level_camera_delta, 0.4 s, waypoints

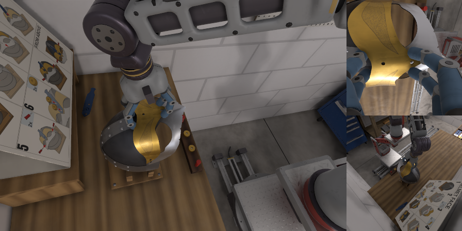R 20 425 288, 29 96 5, 90 -29 33, 58, tips 19 -61 148, 18 13 146, -18 14 147, -18 -64 146. Base. Camera 702, 13 83 54, 99 -15 0

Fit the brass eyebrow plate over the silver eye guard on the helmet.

R500508501500500501485t500509502i500490496m500490496r500508502 B500500500
